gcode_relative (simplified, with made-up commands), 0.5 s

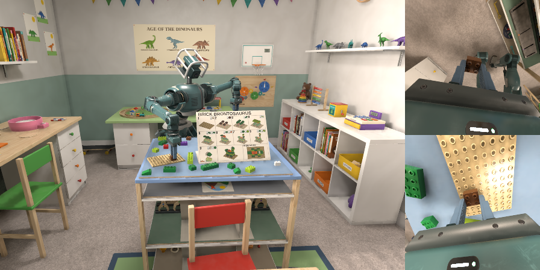R 422 -627 45, 0 0 -100, -89 46 0, 30. L 329 252 130, -1 -1 -100, -15 -99 1, 30. Base. Camera 1320 -1567 584, -57 77 -31, 80 59 0

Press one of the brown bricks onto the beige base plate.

T1 G91 G1 X-1.8 Y1.4 Z-0.2 A0.0 B0.0 C0.0 S0.0
T2 G91 G1 X0.0 Y0.0 Z0.0 A0.0 B0.0 C0.0 S0.0
